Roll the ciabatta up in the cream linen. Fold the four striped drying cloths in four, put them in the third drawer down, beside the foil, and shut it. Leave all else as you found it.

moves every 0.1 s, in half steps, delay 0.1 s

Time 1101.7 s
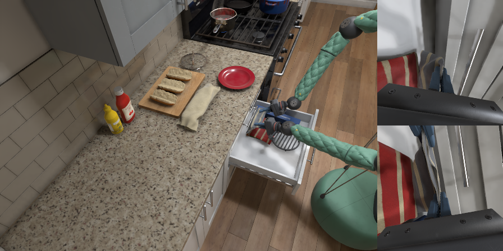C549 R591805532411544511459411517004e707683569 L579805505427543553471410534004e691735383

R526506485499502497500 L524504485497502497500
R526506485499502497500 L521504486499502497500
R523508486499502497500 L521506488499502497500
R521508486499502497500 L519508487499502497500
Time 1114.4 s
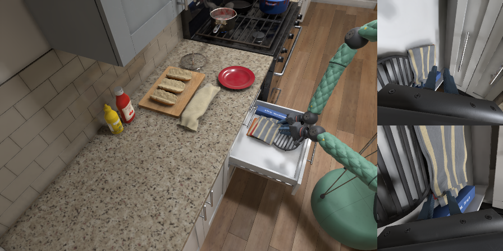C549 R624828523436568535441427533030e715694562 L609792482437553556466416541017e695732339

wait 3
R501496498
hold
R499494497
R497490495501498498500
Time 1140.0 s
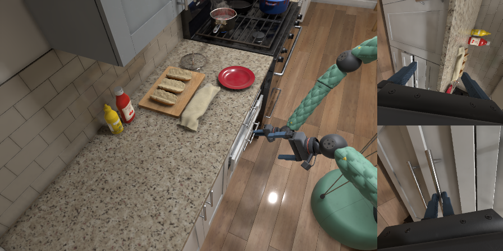C549 R578827507422548540458412522012e694706526 L567709397426553541457416533110e662667262

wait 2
R499496502
R497496503
R492496504
R490496505
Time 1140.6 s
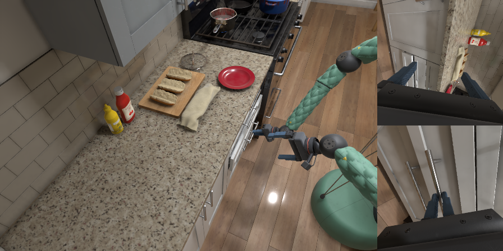C549 R578827507422548540458412522012e694706526 L567709397426553541457416532110e662667262

R492496506
R492496504
R492496504
R492496506
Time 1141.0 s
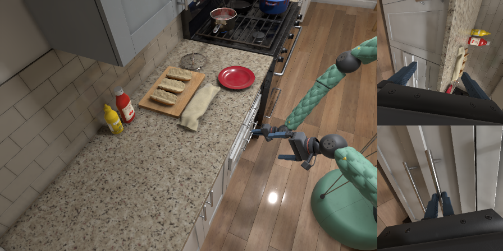C549 R575827508422548540458412522012e693706525 L567709397426553541457416533110e662667262

R494496504
R497496503
hold
hold
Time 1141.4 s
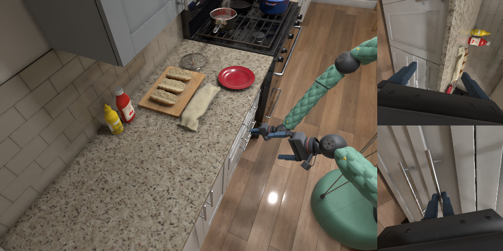C549 R572827510421547540458412522012e691705523 L566709397426553541457416533110e662667262

hold
hold
hold
hold
R502496501
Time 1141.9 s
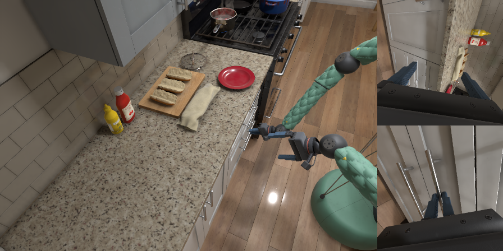C549 R572827510421547540458412522012e691705523 L567709397426553541457416533110e662667262

hold
hold
hold
hold
R502496501
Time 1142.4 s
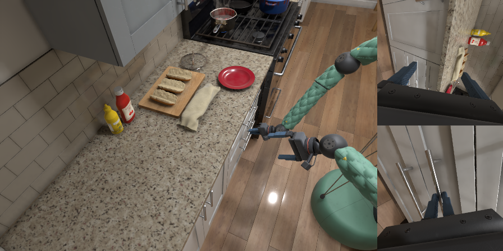C549 R572827510421547540458412522012e691705523 L567709397426553541457416533110e662667262

hold
hold
hold
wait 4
R502496501500500500528
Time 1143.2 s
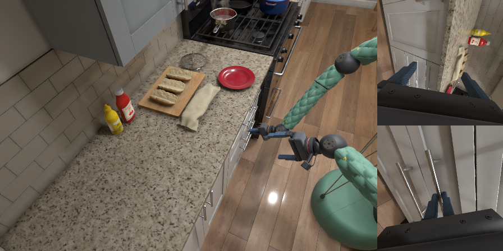C549 R572827510422547540458412522012e691705523 L567709397426553541457416533110e662667262

hold
hold
hold
hold
hold
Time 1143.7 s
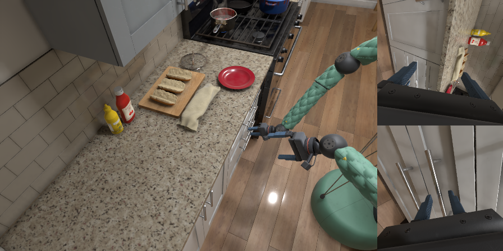C549 R572827510422548540458412522040e691705523 L567709397426553541457416533110e662667262

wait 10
R514492494
R527488488
R532486485
R530482486
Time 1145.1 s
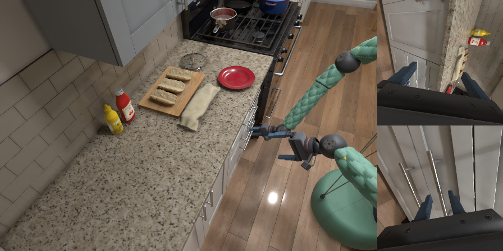C549 R575825508422548540458412522040e694705527 L567709397426553541457416532110e662667262

R530480486
R529482488
R523484488
R517488493
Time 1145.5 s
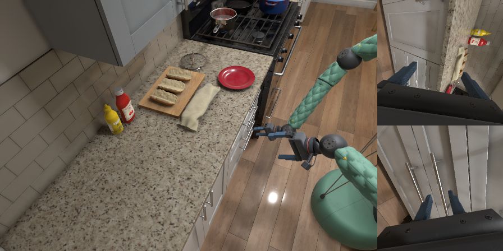C549 R581822505422548540458412522040e698705533 L567709397426553541457416533110e662667262

hold
hold
hold
hold
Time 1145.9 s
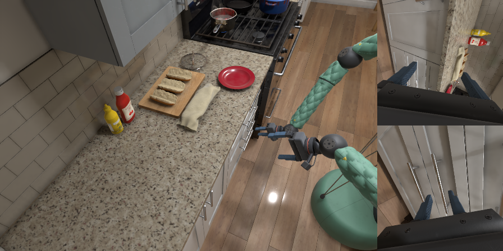C549 R583821505422548540458412522040e699705534 L567709397426553541457416533110e662667262

R512488495499500502540e495496503
R524476491499500502540
R538462487500500500540
R550452482500500500540
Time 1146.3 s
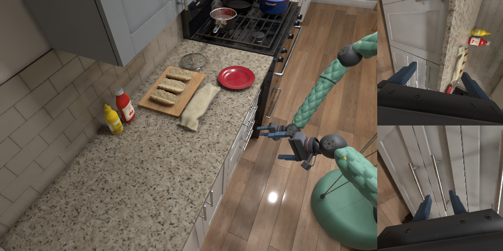C549 R587817503422547540458412522066e701704539 L567709397426553541457416533110e662667262

R555446478500500500540
R556446476502500501527e523488539
R558444477e521486538
R557444478499500502500e524488535
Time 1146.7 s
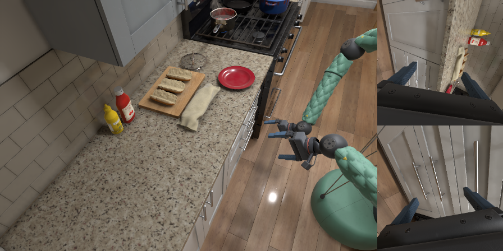C549 R600805497422547540458412521110e708701550 L567709397426553541457416533110e662667262

R557446478e526490531
R553450479e521492526
R543462484
R529474488
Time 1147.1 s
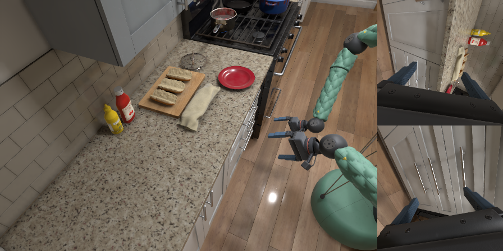C549 R611795493421547540458412522110e713698556 L567709397426553541457416533110e662667262

R514486494
hold
hold
hold
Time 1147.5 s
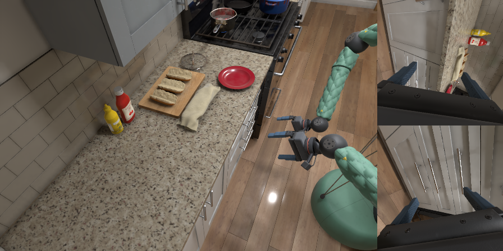C549 R612794492421547540458412522110e714698557 L567709397426553541457416533110e662667262

hold
hold
hold
hold
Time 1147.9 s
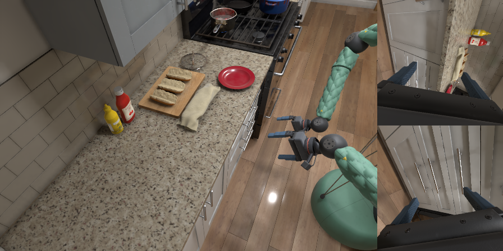C549 R612794492421547540458412522110e714698557 L567709397426553541457416533110e662667262

hold
hold
hold
hold
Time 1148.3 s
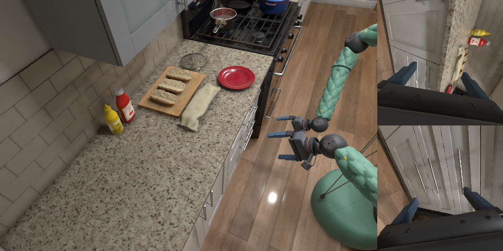C549 R612794492421547540458412522110e714698557 L567709397426553541457416533110e662667262

done
